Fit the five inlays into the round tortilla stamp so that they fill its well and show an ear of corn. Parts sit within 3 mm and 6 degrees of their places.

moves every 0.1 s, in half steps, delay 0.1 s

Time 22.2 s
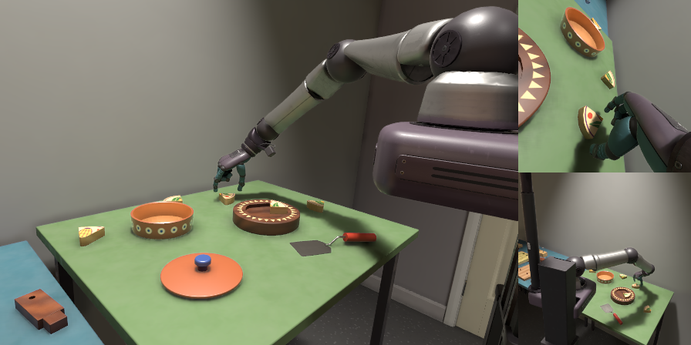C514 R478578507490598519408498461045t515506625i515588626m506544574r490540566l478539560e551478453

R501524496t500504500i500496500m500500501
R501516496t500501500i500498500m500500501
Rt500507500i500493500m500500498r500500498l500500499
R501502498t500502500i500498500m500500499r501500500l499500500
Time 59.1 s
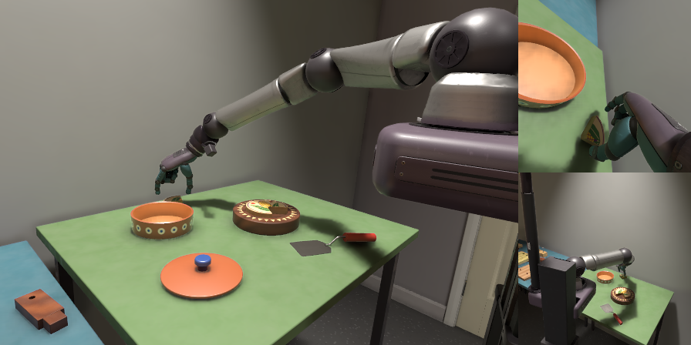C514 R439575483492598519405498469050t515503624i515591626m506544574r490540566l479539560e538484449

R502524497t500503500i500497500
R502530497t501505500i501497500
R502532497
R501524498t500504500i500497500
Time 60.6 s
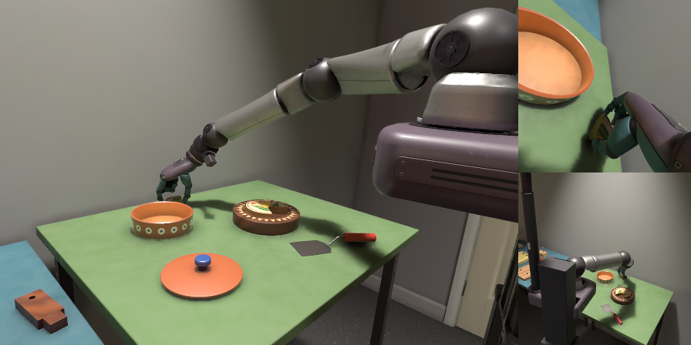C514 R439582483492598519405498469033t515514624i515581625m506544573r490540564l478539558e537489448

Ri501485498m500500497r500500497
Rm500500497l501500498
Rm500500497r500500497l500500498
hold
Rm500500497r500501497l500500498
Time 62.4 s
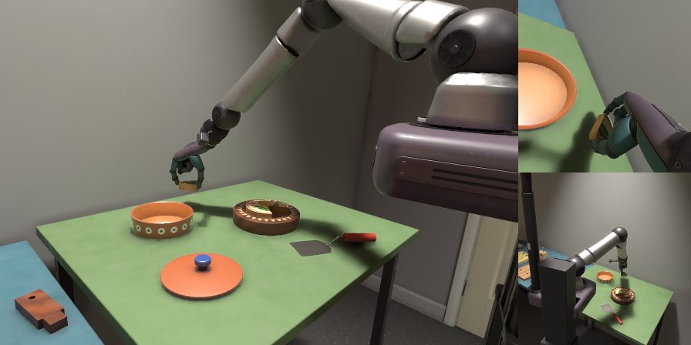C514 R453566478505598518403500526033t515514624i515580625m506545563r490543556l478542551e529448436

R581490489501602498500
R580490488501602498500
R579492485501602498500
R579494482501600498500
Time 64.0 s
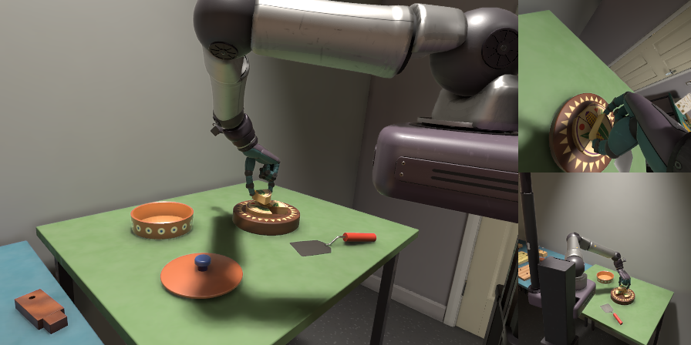C514 R506564466508599486581502558033t514514624i515580625m506545563r490543556l478542551e487476374

R561502486498568499500e506510552
R543504490498548499500e505508539
R525508494497528500500e501508526
R514512495
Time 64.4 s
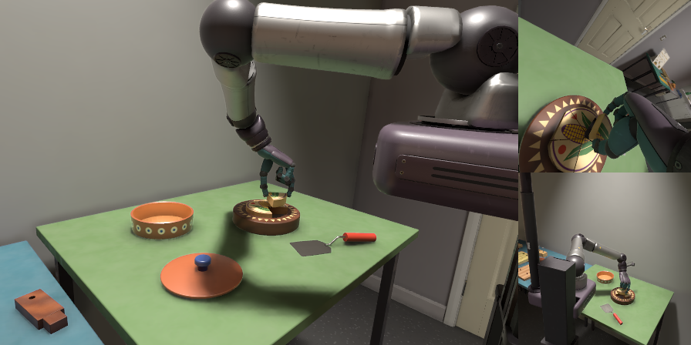C514 R516565464502599485597502523033t514514624i515580625m506545563r490543556l478542551e488478382

R507512498
R503510500
hold
hold
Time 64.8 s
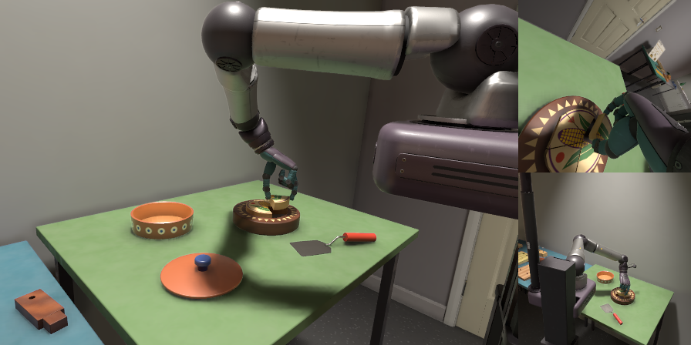C514 R518567463500599484599502514033t514514624i515580625m506545563r490543556l478542551e488479384

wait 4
R502500501t502516498
hold
hold
hold
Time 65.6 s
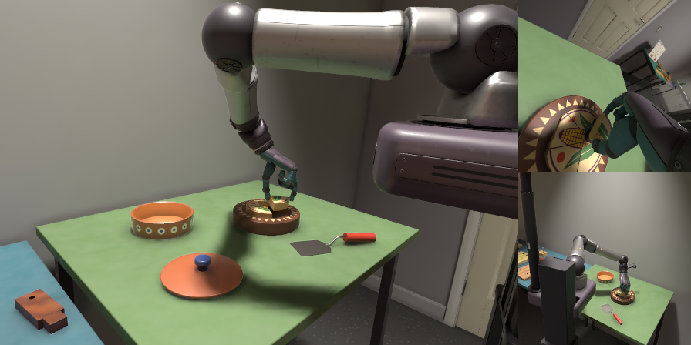C514 R518567463500599484599502514033t515514624i515580625m506545563r490543556l478542551e488479384

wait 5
R503500500
R504502498499500502500
R504504498498500503500
R504508498
R503510500
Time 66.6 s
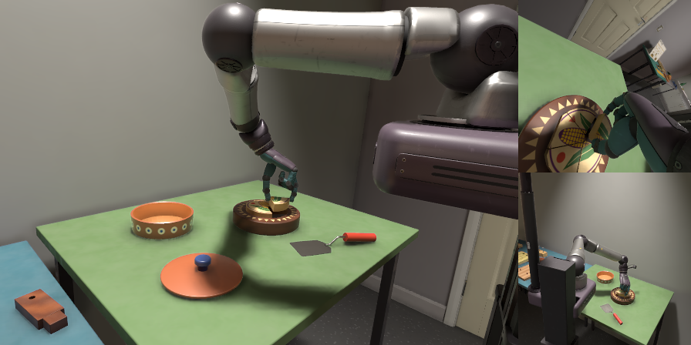C514 R518568463499599483599503514033t515514624i515580625m506545563r490543556l478542551e488479385

R503514500
R502514501
R502512501
R499508502
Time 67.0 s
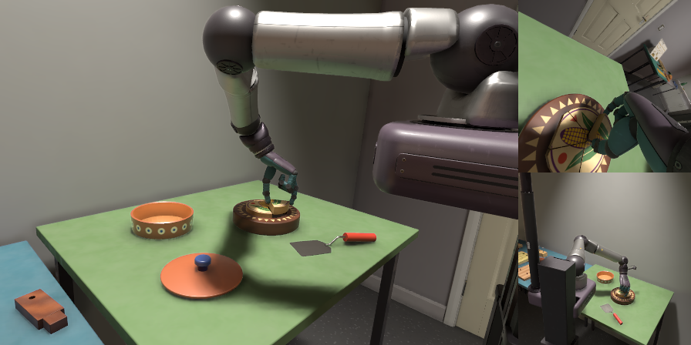C514 R518570463499598483599504514033t515514624i515580625m506545563r490543556l478542551e488480385

R498506503
R499506502500500503500
R503506500502500504500
R504506498505500506500
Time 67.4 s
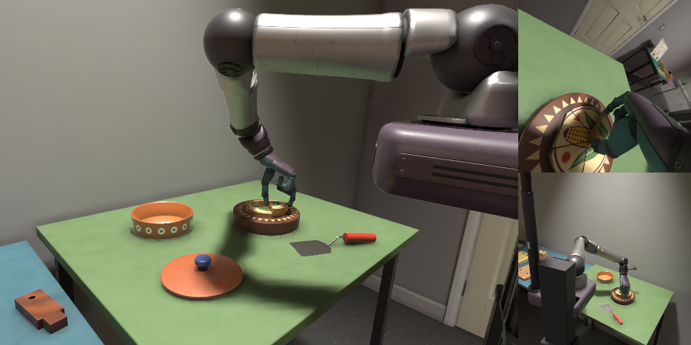C514 R517571464499598483599504514033t515514624i515580625m506545563r490543556l478542551e489481386

R505506496508500509500t500515498
R505506496509500512500
R507504498509500512500
R505502496507500510500
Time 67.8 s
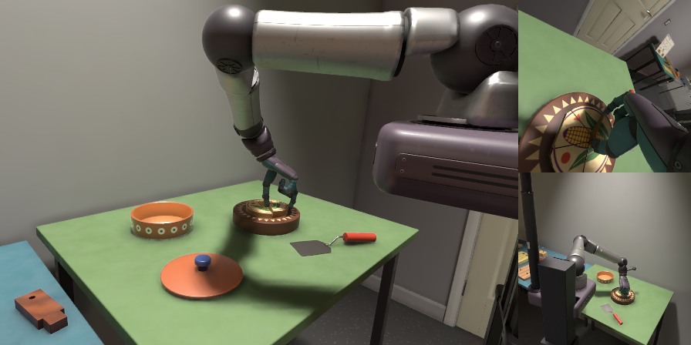C514 R517573463494599487599508515033t515514624i515580625m506545563r490543556l478542551e488480385

R505502496505500506500
R504502498
hold
hold
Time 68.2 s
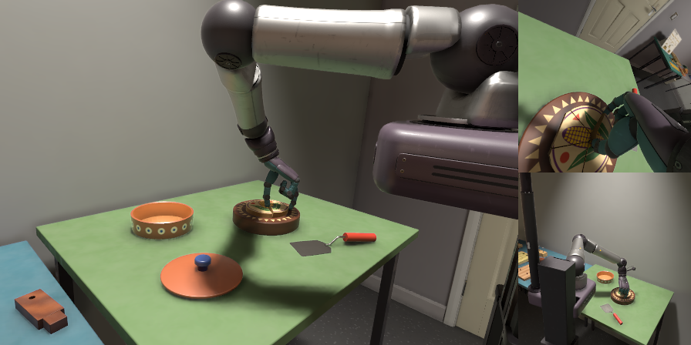C514 R518573463490599489598512515033t515514624i515580625m506545563r490543556l478542551e488478383

hold
Rt501508499i501492499
Rt500501500i500499500
Rt500498500i500502500
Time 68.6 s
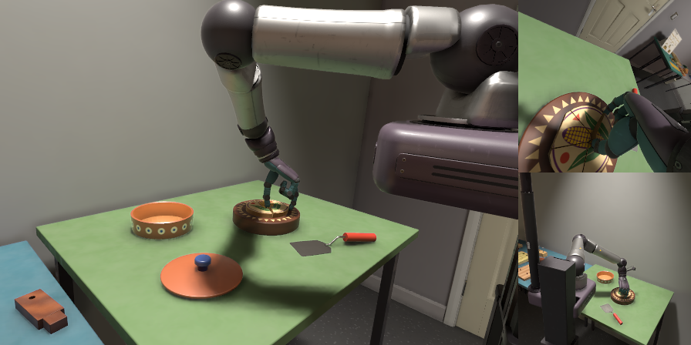C514 R518573463490599489598512515034t515514624i515580625m506545563r490543556l478542551e488478383

Rt500496500i500504500
Rt500496500i500504500
hold
Rt500498500i500501500m500499504r500499502l501498502
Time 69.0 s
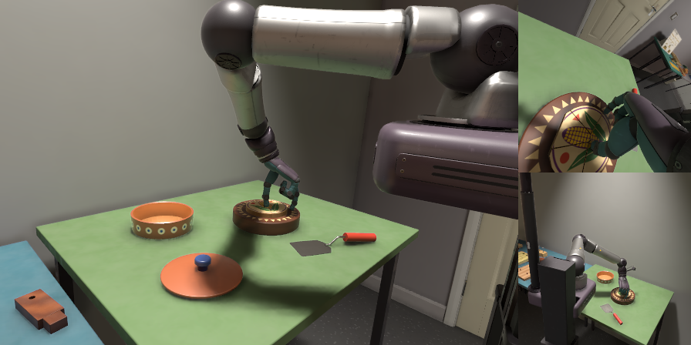C514 R518573463490599489598511515040t515510624i515585625m506545563r490543556l478542551e488478383

Rm500498507r500498506l501498506
Rm500498508r500498504l500499504
Rm500500506r500498506l500499503
Rm500501504r500499505l500500502
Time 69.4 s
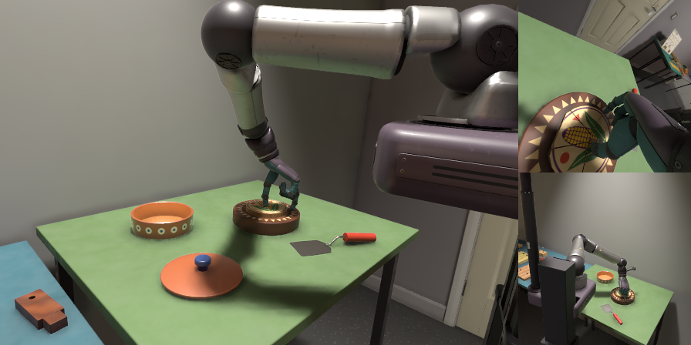C514 R518573463490599489598512515040t515509624i515585625m506543570r490541560l478540555e488478383

Rm500501503
Rm500500502r500500502
Rr500500501l500500502
Rr500500501
R503494500
R503484500l501500501
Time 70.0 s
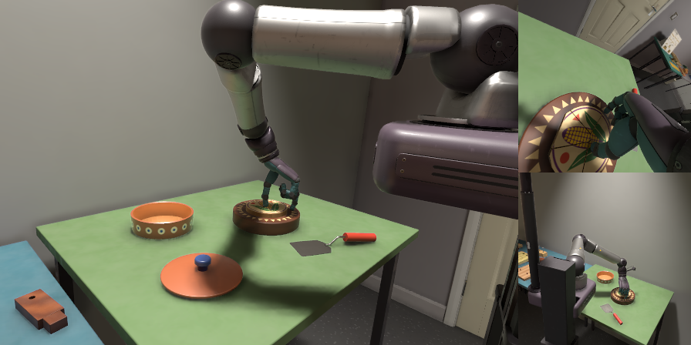C514 R518573463490599489598512515041t515509624i515585625m506544574r490540565l478539558e488478383

R503460500
R503438500t500494500i500506500
R504416495503500500500t500489500i500511500e501454473
R506404492505500496500e501454463
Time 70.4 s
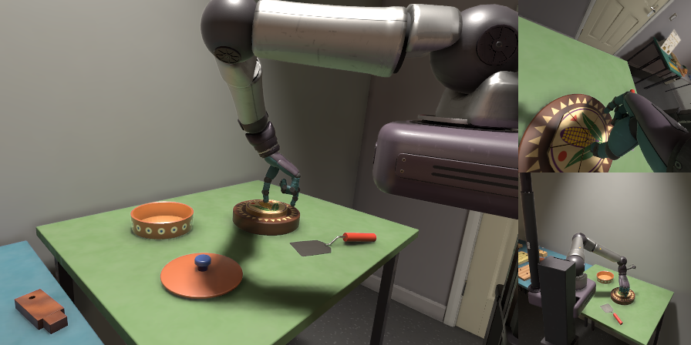C514 R518568463490599490598512515042t515508624i515586625m506544574r490540566l479539559e488475382

R508400486508500493500e500458450
R512402484509500492500e500466447
R513422480510500490500e500478447
R514444481510500490500
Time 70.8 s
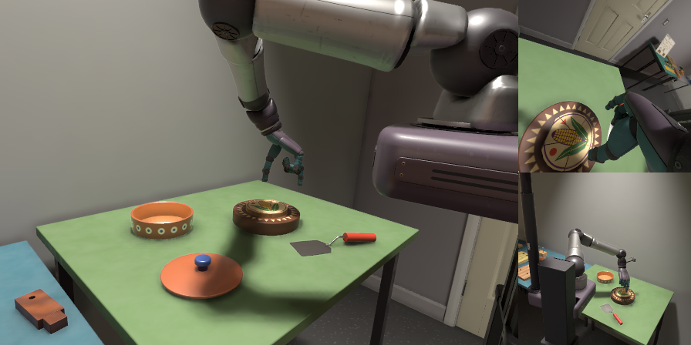C514 R519553461493599493598508515057t515498624i515596625m506544574r490540566l479539559e488468376

R512470481510500490500
R512486484509500492500
hold
R506498495502500497500
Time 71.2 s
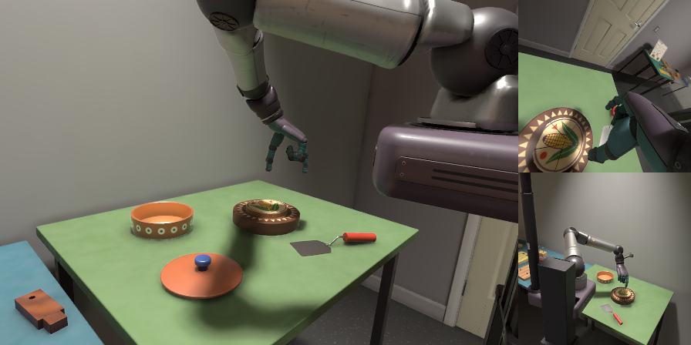C514 R521546458498600499599502516057t515498624i515596625m506544574r490540566l479539559e488467368

hold
hold
R503500500
hold
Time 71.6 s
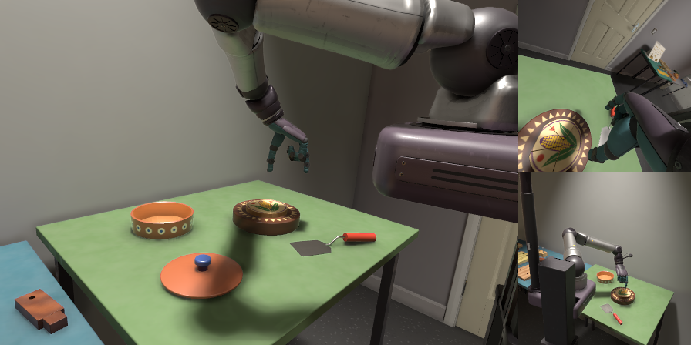C514 R521546458499600500599501516057t515498624i515596625m506544574r490540566l479539559e488467367

hold
hold
hold
hold
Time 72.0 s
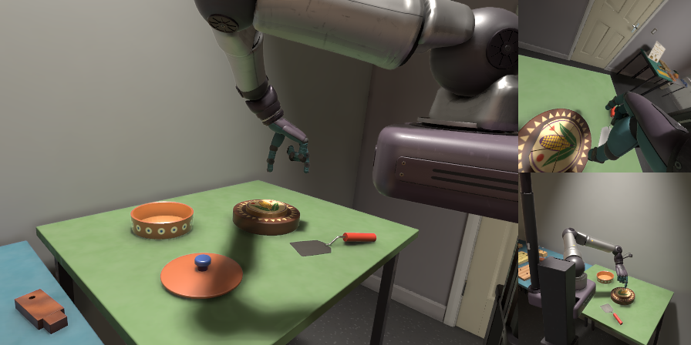C514 R521546458499600500599501516057t515498624i515596625m506544574r490540566l479539559e488467367

hold
hold
hold
hold
